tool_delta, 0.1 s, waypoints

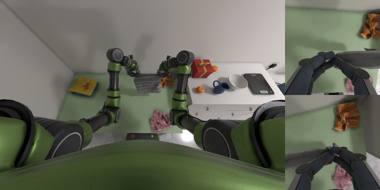R 152 590 456, -4 98 21, 99 6 -11, 0, tips 0 -7 146, 12 5 147, -12 6 147. L -65 590 459, 7 98 19, 100 -5 -7, 0, tips 0 7 145, 12 -4 146, -12 -5 147. Base. Head 0 64. Camera 1683, 0 90 43, 100 0 0

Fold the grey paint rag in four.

R517455483502498496500t500517491i500487493m500486494 L519452477499508493500t500484492i500511495m500512494 B500500500 E504499
